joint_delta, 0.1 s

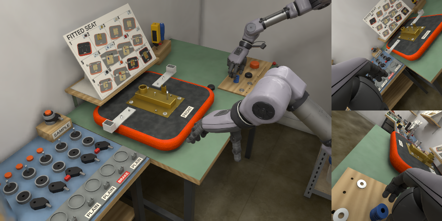R joints -27 52 91 91 -42 -69, 287 -476 46, 0 1 -100, 70 71 1, 44, tips 15 17 124, 23 76 125, 5 76 125, -11 41 66, -27 38 59. L joints 10 36 124 52 -89 -18, 474 325 325, 6 7 -100, -74 67 0, 96, tips 15 12 123, 26 -105 124, 5 -106 125, -16 -106 122, -40 -102 103. Torso joints 578. Base. Camera 567 899 893, 5 -78 -62, -100 -5 -3

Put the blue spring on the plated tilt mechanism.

R524469467484482476501t500500501i500500500m500500500r500500500l500500500 L500500500501500500500t500500500i500500500m500500500l500500500 B500500500
